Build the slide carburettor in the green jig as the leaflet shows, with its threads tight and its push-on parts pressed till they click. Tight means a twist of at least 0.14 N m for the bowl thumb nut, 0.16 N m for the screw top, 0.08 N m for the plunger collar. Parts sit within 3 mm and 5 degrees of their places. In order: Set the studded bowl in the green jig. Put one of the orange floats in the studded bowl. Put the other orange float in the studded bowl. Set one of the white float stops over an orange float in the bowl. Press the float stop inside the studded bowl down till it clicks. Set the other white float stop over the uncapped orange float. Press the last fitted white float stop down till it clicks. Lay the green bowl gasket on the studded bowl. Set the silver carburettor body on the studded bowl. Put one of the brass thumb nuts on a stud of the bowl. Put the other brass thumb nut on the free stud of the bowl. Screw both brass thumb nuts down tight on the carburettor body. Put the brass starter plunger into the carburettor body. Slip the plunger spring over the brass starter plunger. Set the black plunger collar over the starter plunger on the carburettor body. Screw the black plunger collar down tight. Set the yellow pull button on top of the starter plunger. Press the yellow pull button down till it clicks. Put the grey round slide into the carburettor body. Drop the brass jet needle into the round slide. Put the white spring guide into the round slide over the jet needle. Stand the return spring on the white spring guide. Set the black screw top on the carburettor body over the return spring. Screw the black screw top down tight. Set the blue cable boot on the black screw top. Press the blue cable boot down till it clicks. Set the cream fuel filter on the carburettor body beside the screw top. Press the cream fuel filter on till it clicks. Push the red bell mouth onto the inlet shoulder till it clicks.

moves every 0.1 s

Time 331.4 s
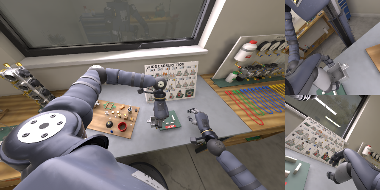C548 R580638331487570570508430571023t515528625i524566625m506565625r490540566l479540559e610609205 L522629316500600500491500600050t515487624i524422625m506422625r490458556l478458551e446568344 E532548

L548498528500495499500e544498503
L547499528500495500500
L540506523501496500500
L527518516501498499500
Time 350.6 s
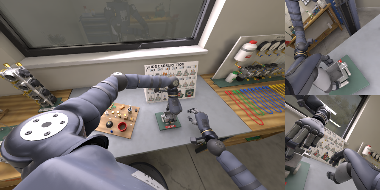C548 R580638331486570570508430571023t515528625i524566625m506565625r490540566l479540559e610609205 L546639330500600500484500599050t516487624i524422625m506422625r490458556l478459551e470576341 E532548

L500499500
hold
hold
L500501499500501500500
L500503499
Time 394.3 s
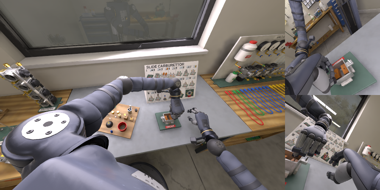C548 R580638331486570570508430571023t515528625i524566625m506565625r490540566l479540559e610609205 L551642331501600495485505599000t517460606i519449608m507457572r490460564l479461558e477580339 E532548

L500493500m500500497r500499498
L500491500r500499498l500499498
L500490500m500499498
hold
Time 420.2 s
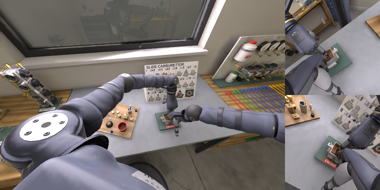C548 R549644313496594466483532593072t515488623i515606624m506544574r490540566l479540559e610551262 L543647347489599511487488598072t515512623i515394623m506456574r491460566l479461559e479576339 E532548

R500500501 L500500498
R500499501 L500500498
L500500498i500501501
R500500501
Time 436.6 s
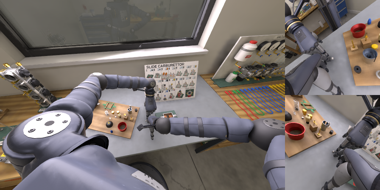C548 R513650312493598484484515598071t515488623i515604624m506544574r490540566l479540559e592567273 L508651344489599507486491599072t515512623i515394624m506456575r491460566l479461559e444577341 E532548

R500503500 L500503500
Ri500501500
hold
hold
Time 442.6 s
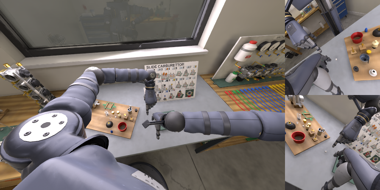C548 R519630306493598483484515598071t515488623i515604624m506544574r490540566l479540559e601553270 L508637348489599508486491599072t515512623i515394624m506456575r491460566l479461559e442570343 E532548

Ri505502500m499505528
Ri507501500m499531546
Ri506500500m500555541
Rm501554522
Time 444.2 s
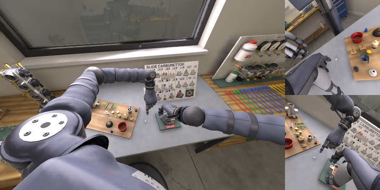C548 R532622318483599501479495598042t515516624i523572625m506575625r490540566l479540559e614552257 L508637348489599508486491599072t515512623i515394624m506456575r491460566l479461559e442570343 E532548

R540508532516495509500t500510500i500495500m500495500
R540507532516495510500t500509500i500497500m500495500
R540507532516496510500t500504500m500497500
R540507532516496509500m500499500
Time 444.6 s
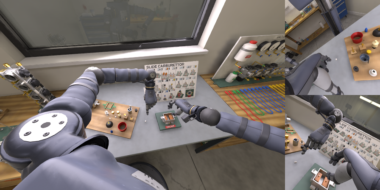C548 R548625333469593521474470592025t515527625i523566625m506567625r490540566l479540559e622561245 L508637348489599508486491599072t515512623i515394624m506456575r491460566l479461559e442570343 E532548

R539508533516496509500t501513497i499493499m500493498r500501498l500500499
R537508532516496510500t500504499i500498499m500498499r500501500l500499500
R534509528516496510500t500499500i500501500m500500501
R529511523515496508500m500503501r500500501
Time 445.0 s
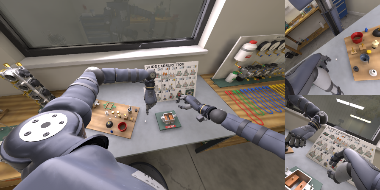C548 R562627345457582537474450582015t515533623i523562625m506564624r490541565l478539559e621570243 L508637348489599508486491599072t515512623i515394624m506456575r491460566l479461559e442570343 E532548

R524517519512497506500
R519523516508498505500
R513529512
R507529507
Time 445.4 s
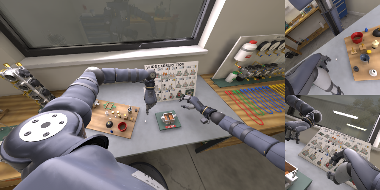C548 R572637354448572546476436573023t515528624i523565625m506566625r490541566l478539559e615580248 L508637348489599508486491599072t515512623i515394624m506456575r491460566l479461559e442570343 E532548

R502524503
R500515500
R500507499
hold
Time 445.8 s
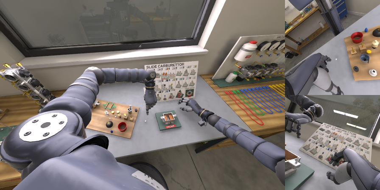C548 R573644354448572546476436573023t515528624i523565625m506566625r490541566l478539559e611585250 L508637348489599508486491599072t515512623i515394624m506456575r491460566l479461559e442570343 E532548

hold
hold
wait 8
L500493500t500498501i499503501
L500486500t500490501i499511502
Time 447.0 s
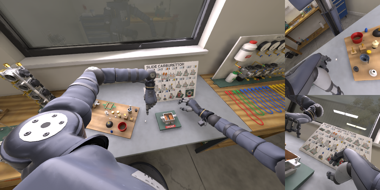C548 R573644354448572547476436573023t515528624i523565625m506566625r490541566l478539559e611585250 L508637348489599508486491599072t515512623i515394624m506456575r491460566l479461559e442570343 E532548

L500484498t500488501i499511501
L500487495500498500500t500487501i500512500
L500491494499495501500i500511492
L500496495498492501500i500513486
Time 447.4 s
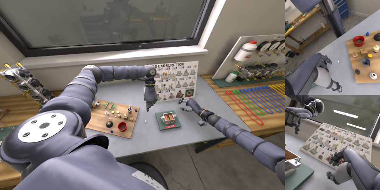C548 R573644354448572547476436573023t515528624i523565625m506566625r490541566l478539559e611585250 L508630346489599507483491598048t515497626i515411624m506456575r491460566l479461559e440568343 E532548

L500501495497489501500t500499497i501512484
L500505495496486501500t501496493i502510489
L500507494496485501500t501491486i502510495
L500508492496485501500t500489484i501509499
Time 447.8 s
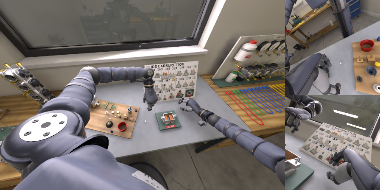C548 R573644354448572547476436573023t515528624i523565625m506566625r490541566l478539559e611585250 L508632344486599499465496594035t516491619i516426608m506456575r491460566l479461559e437569342 E532548

L500509491496485502500t500489487i500505500
L500510491496485502500t501490494i501505500e491502497
L500510491496485501500t501490498i500504500
L499510491496485501500i501503499m500500499
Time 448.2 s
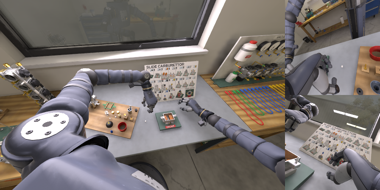C548 R573644354448572547476436573023t515528624i523565625m506566625r490541566l478539559e611585250 L508636340485598491445500584018t517478607i517433608m506456575r491460566l479461559e433571341 E532548

L499511491496485501500t501490497i502511495m500500497r500499498l500500498
L499510492496485501500t500499500i500501500m500501500r499500500l499500500
L500510491496485501500t500499500m500500501l500500501
L500510491497485501500t500500501i499497502l500500501
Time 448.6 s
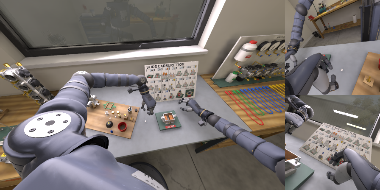C548 R573644354448572547476436573023t515528624i523565625m506566625r490541566l478539559e611585250 L507640336486597481428503569010t517472606i518437607m506457574r490460565l478461559e428573338 E532548

L499510491497485501500t501491496i502509496m500500498r500499499l501500499
L499510491496485501500t501499500i500499500m499500500r500500501l501500500
L499510491496485501500t500501501i499497501m500500501r500500501
L499510491496486502500l500500501
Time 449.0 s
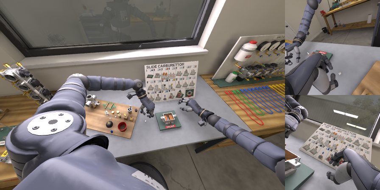C548 R573644354448572547476436573023t515528624i523565625m506566625r490541566l478539559e611585250 L507644332489596474416505554005t518468605i519439606m506457573r490460566l479461559e423575336 E532548

L499510492497487502500
L499510493497487501500e491499496
L500509494497489500500
L500508495498492500500
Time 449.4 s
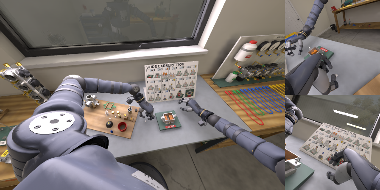C548 R573644354448572547476436573023t515528624i523565625m506566625r490541566l478539559e611585250 L507648328493594468407505536010t517470606i518435607m506456575r490460566l479461560e419575334 E532548

L500510496499495500500
L500511498
L500507500
hold
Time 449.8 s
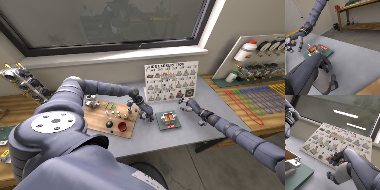C548 R573644354448572547476436573023t515528624i523565625m506566625r490541566l478539559e611584250 L507652327495594466405506530010t517470606i518435607m506456575r490460566l479461560e419577333 E532548

L500500500
hold
L500501500
L500506500
L499510500500499500500
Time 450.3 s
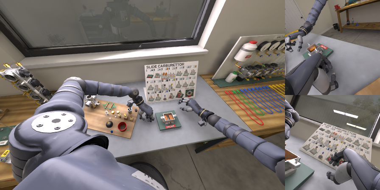C548 R573644354448572547476436573023t515528624i523565625m506566625r490541566l478539559e611584250 L507654327495594466405506530010t517470606i518435607m506456575r490460566l479461560e420577333 E532548

L499511499
L500509500
L500506500
L500502500
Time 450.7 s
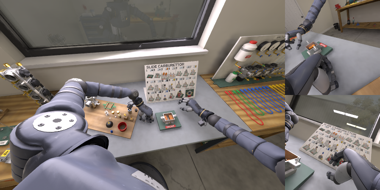C548 R573644354448572547476436573023t515528624i523565625m506566625r490541566l478539559e611585250 L507657327495594466405506529009t518470606i518435607m506456575r490460566l479461560e420579333 E532548

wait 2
Lt499496501i500504501
hold
Li501505500
Lt500498501i501506500
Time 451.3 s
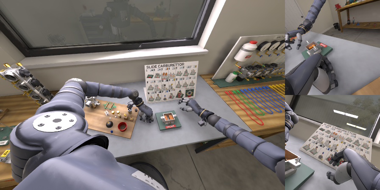C548 R573644354448572547476436573023t515528624i523565625m506566625r490541566l478539559e611585250 L507657327495594466405505529005t518467606i518438608m506456575r490460566l479461560e420579333 E532548

Li501506500
Lt499498501i500505500
Lt499498500i500506499
Lt499497500
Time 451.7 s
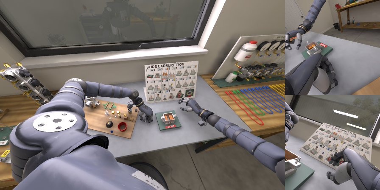C548 R573644354448572547476436573023t515528624i523565625m506566625r490541566l478539559e611585250 L507657328495594466405505529000t518465606i519445609m506456575r490460566l479461560e420579333 E532548

Lt500500499i501502498m500500499r500500499l500500499
Lm500500497r500500497l500500497
hold
Lt500499500i500502500m500500497r500500497
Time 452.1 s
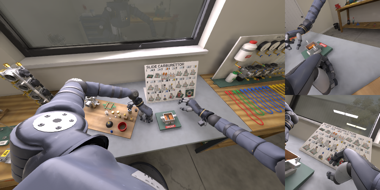C548 R573644354448572547476436573023t515528624i523565625m506566625r490541566l478539559e611584250 L507657327495594466405505529000t518465605i519446607m506456572r490460564l478461558e420579333 E532548

Lm500500497r500499498l501499498
hold
hold
L500497499i500502499m500500498r500499498l500500499
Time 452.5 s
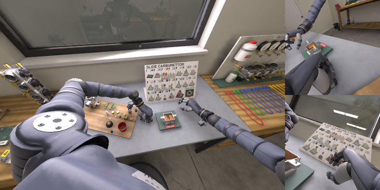C548 R573644354448572547476436573023t515528624i523565625m506566625r490541566l478539559e611584250 L507657327495594466405506530000t518465606i519446608m506456569r490459562l479460556e420579333 E532548

L500493499
L500490500t500498500i501503499m500500499
L500490501
L500491501503499501500
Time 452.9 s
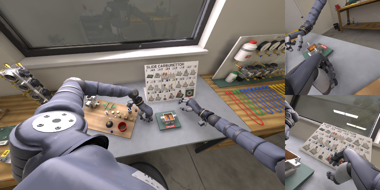C548 R573644354448572547476436573023t515528624i523565625m506566625r490541566l478539559e611584250 L507654327495594466405506530000t518465606i519447608m506456568r490459560l478460555e419577333 E532548

L500493501507497501500
L500496500511495500500
L500498498515494500500t500497499
L500499498517493500500
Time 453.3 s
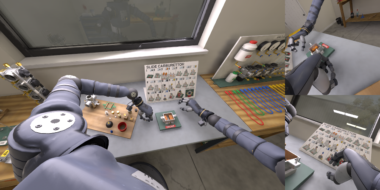C548 R573644354448572547476436573023t515528624i523565625m506566625r490541566l478539559e611584250 L507652328496598480403500524000t518465606i520447608m506456568r490459560l478460555e415573332 E532548

L500499498518493500500
L500499498517493500500
L501499498517493500500
L501500498518493500500
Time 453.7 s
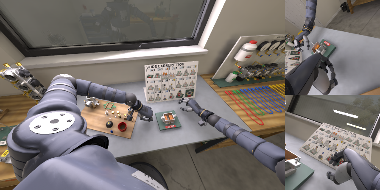C548 R573644354448572547476436573023t515528624i523565625m506566625r490541566l478539559e611584250 L507652328496600502401496515000t518465606i520447609m506456568r490459560l478460555e412572331 E532548

L501500499519492500500
L501500500519492500500
L501500500518492500500
L501500500518493500500
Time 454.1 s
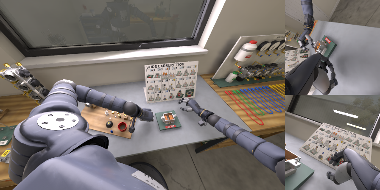C548 R573644354448572547476436573023t515528624i523565625m506566625r490541566l478539559e611584250 L507652328494595530400493501000t518465606i520447609m506456568r490459560l478460555e412578328 E532548

L501501500518493500500e508519496
L502501500518493500500
L502501500519492500500
L501501500519492501500
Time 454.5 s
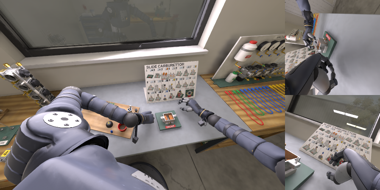C548 R573644354448572547476436573023t515528624i523565625m506566625r490541566l478539559e611585250 L508652329489584553401495488000t518465606i520447609m506456568r490459560l478460555e415587326 E532548

L501501500518493501500
L501501500516494500500
L501501500514495500500
L501501500511496500500
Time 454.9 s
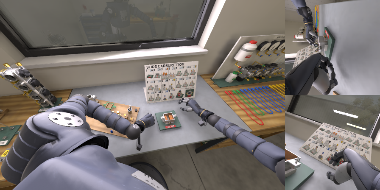C548 R573644354448572547476436573023t515528624i523565625m506566625r490541566l478539559e611585250 L508652330483570570403499478000t518465606i520447609m506456568r490459560l478460555e421597323 E532548

L501501500508497500500
L500501499504498501500
L500500499502499501500
L500500500
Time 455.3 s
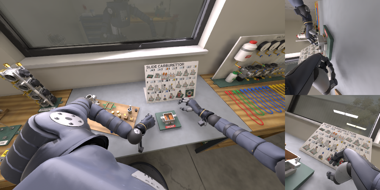C548 R573644354448572547476436573023t515528624i523565625m506566625r490541566l478539559e611585250 L508652330480564574403500475000t518465606i520447609m506456568r490459560l478460555e423600321 E532548

hold
hold
L500502500
L500504500
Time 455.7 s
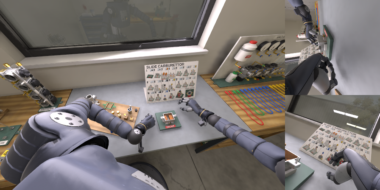C548 R573644354448572547476436573023t515528624i523565625m506566625r490541566l478539559e611585250 L508652330480564575403500475000t518465606i520447609m506456568r490459560l478460555e423600321 E532548

L500506500
L500506500
L500505500
L500505500e502499502
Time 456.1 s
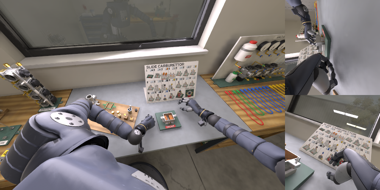C548 R573644354448572547476436573023t515528624i523565625m506566625r490541566l478539559e611585250 L508654330480564574403500475000t518465606i520446609m506456568r490459560l478460555e423601321 E532548

hold
hold
hold
Lt500499499i500501499
Lt500501500i500501500
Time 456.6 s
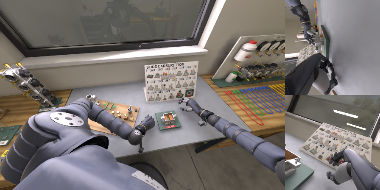C548 R573644354448572547476436573023t515528624i523565625m506566625r490541566l478539559e611585250 L508655330480564574403500475000t518465606i520446609m506456568r490459560l478460555e424601321 E532548

Lt500502500i500498500
Lt500503500i500497500
Lt500504501i500495500
Lt500508500i499489499m500500502r500500502l500500501
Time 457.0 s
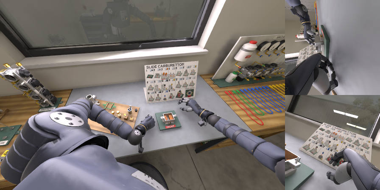C548 R573644354448572547476436573023t515528624i523565625m506566625r490541566l478539559e611585250 L508655330480564574403500475003t518468607i520444609m506456568r490459560l478460555e424601321 E532548

Lt499505500i498490499m500500504r500501503l500501502
Lt499502499m500500505r500502503l501501503
Lr500501503
Lt500499500m500500502
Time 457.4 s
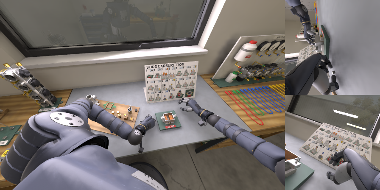C548 R573644354448572547476436573023t515528624i523565625m506566625r490541566l478539559e611585250 L508655330480564574403500475013t517473606i518434608m506456572r490460563l479461557e424601321 E532548

Lr500500502l500500502
Lm500500501
Lr500500501
hold
L500498499
L500495499
L500493500
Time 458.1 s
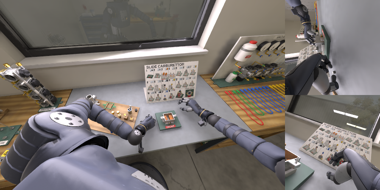C548 R573644354448572547476436573023t515528624i523565625m506566625r490541566l478539559e611585250 L508655330480564574403500475012t517472606i518434608m506456574r490460566l479461560e424601321 E532548

L499493500499499499500
L499495500498497498500
L499497499497495497500
L500498499497492495500
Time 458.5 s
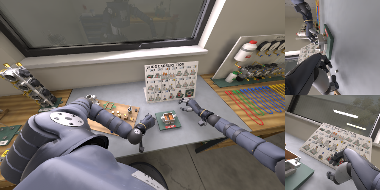C548 R573644354448572547476436573023t515528624i523565625m506566625r490541566l478539559e611585250 L508652330479566573404501472012t517472606i518434608m506456574r490460566l479461560e423600321 E532548

L500497500496490493500
L499498500494488492500
L498497499493487492500
L498497499493486491500
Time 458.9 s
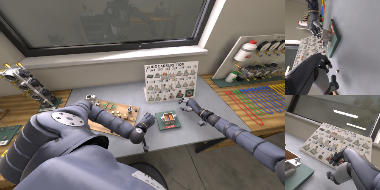C548 R573644354448572547476436573023t515528624i523565625m506566625r490541566l478539559e611585250 L507652329476573564410508457012t517472606i518434608m506456574r490460566l479461560e424603319 E532548

L498498499493486491500
L498498500493486491500
L498498500493485491500e503504498
L498499500493485491500
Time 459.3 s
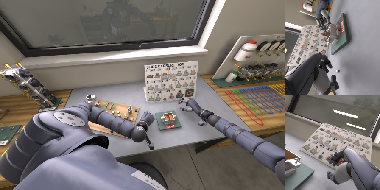C548 R573644354448572547476436573023t515528624i523565625m506566625r490541566l478539559e611585250 L506651329474584549425514436012t517472606i518434608m506456574r490460566l479461560e424605318 E532548

L499499501493486491500
L499500501493486491500
L499500501494486491500
L499500501494486491500
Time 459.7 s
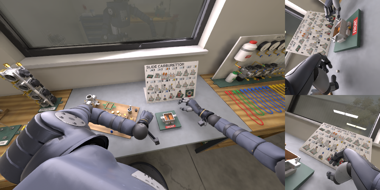C548 R573644354448572547476436573023t515528624i523565625m506566625r490541566l478539559e611585250 L506651328478591535442516420012t517472606i518434608m506456574r490460566l479461560e424607316 E532548

L499500501493486491500
L499500501493486491500
L499500501493486491500
L499500501493486491500
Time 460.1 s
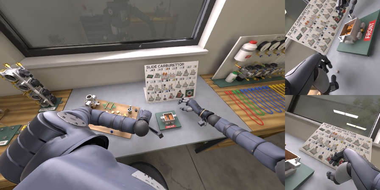C548 R573644354448572547476436573023t515528624i523565625m506566625r490541566l478539559e611585250 L506651328485597521462514408012t517472606i518434608m506456574r490460566l479461560e424609313 E532548

L499500501493485491500e500503496
L498501501493486492500
L499501501494487492500
L499501501495489493500
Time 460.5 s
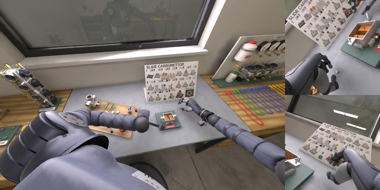C548 R573645354448572547476436573023t515528624i523565625m506566625r490541566l478539559e611585250 L505652328494599509483508402012t517472606i518434608m506456574r490460566l479461560e424610311 E532548

L499501501495490494500
L499501500497493495500
L500500500
hold
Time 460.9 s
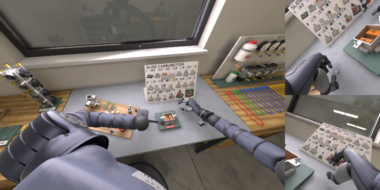C548 R573645354448572547476436573023t515528624i523565625m506566625r490541566l478539559e611585250 L505652328500600504494504400012t517472606i518434608m506456574r490460566l479461560e423611309 E532548

hold
hold
L503505500t500498499i500502499
L505510501t501493497i501507497m500500498r500499498l500499498
